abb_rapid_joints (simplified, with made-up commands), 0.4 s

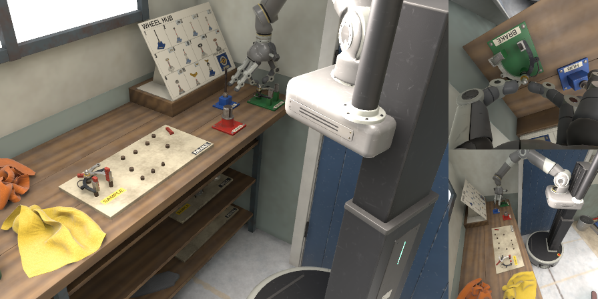R joints 28 63 10 76 -26 49 -105, 669 -236 76, 0 0 -100, 19 98 0, 16, tips 0 -21 158, 30 123 158, 0 19 160, -30 120 161. Torso joints 911. Base. Camera -490 849 768, 66 -52 -54, -61 -80 2
MoveAbsJ [27.5,63.2,10.0,75.5,-26.1,49.4,-105.5], v10, fine, tool0;
g_MoveTo 16.4;
Set_thumb [0.0,-21.1,158.3];
Set_index [30.3,122.7,158.4];
Set_middle [0.0,18.6,160.2];
Set_ring [-30.3,120.4,160.8];
Set_torso [911.3];
Set_base [0.0,0.0,0.0];

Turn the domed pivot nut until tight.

MoveAbsJ [32.9,64.8,19.2,75.5,-38.7,51.1,-146.5], v100, fine, tool0;
Set_thumb [0.0,-21.0,158.3];
Set_index [30.3,124.5,157.0];
Set_middle [0.0,18.7,160.2];
Set_ring [-30.3,126.0,156.3];
